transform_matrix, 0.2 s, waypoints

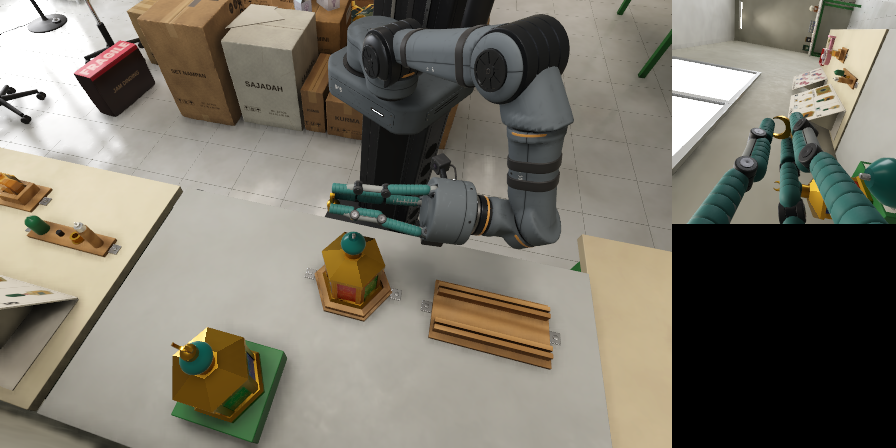R 446 282 284, 64 -77 7, -58 -54 -61, 22. Base. Camera 681 537 718, -37 -42 -83, -73 69 -2
matrix: -0.505 -0.584 0.635 0.446 -0.344 -0.539 -0.769 0.282 0.791 -0.607 0.071 0.284; gripper: 0.022
base: 0.000 0.000 0.000

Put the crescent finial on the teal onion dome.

matrix: -0.483 -0.543 0.687 0.440 -0.271 -0.653 -0.707 0.307 0.832 -0.528 0.168 0.276; gripper: 0.000
